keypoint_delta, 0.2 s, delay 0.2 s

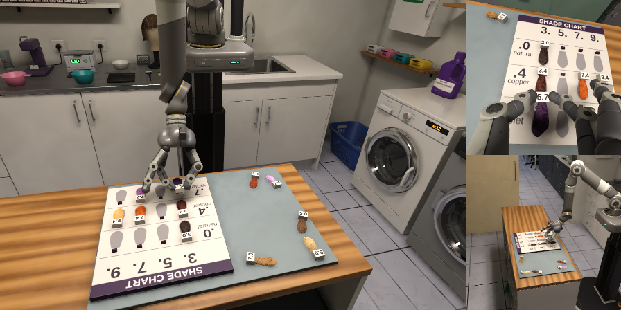R -142 528 673, 8 83 -55, -96 -9 -28, 20, tips 0 -24 176, 30 96 176, 0 20 178, -30 97 176. Base. Camera 617, 2 53 85, 100 -4 0

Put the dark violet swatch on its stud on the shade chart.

R444513507481500495509502505t500509497i500499500m500485494r500500500 B500500500
